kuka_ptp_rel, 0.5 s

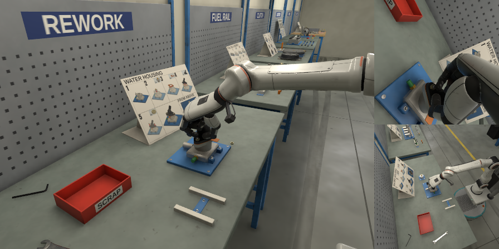R joints 8 4 96 -18 44 -35, 677 -114 979, 7 -35 -93, 98 19 0, 2, tips 23 50 154, 25 84 156, 9 62 106, -14 57 94, -30 55 85. Torso joints 327. Base. Camera 349 587 1396, 44 -79 -43, -88 -48 0

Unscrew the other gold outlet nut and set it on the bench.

PTP_REL {A1 -3.04, A2 0.97, A3 -1.11, A4 -3.30, A5 0.64, A6 4.53}
GRIP(2.4)
SET_thumb({thumb_x 1.4, thumb_y -0.8, thumb_z 0.1})
SET_index({index_x 0.3, index_y -1.5, index_z -1.0})
SET_base({forward 0.1, left -0.3, turn_left -0.07})
